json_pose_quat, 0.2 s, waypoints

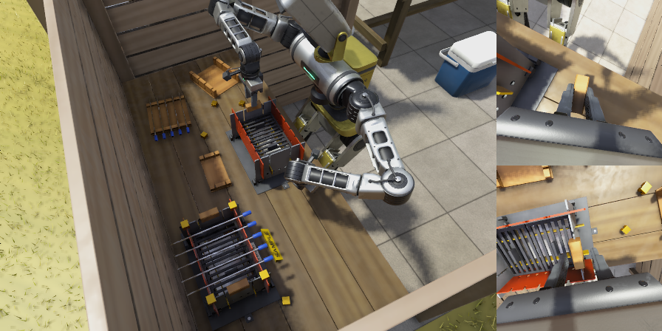R 309 -81 193, 1 0 -100, -2 -100 0, 42. L 238 280 56, -51 -11 -85, -20 98 -1, 21. Base. Camera 688 748 1096, -22 -51 -83, -90 44 -4
{"right": {"position": [0.309, -0.081, 0.193], "rotation": [0.000, 1.000, -0.009, 0.005], "gripper": 0.042}, "left": {"position": [0.238, 0.280, 0.056], "rotation": [0.272, 0.097, -0.957, 0.031], "gripper": 0.021}, "base": [0.000, 0.000, 0.000]}

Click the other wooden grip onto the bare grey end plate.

{"right": {"position": [0.339, -0.102, 0.201], "rotation": [-0.001, 0.998, 0.060, 0.000], "gripper": 0.022}, "left": {"position": [0.245, 0.270, 0.105], "rotation": [0.276, 0.084, -0.957, 0.026], "gripper": 0.000}}
